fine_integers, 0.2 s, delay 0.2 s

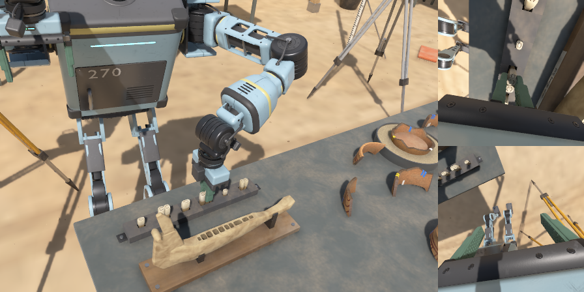R 326 -207 1162, 0 0 -100, 0 -100 0, 110. L 494 140 852, -1 0 -100, 99 14 -1, 16. Camera 1111 -160 1571, -69 36 -62, 38 92 11
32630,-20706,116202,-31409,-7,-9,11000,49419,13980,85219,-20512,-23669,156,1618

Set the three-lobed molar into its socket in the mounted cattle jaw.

32625,-20721,116197,-31408,-5,-9,11000,49496,13927,86845,-20613,-23561,120,0
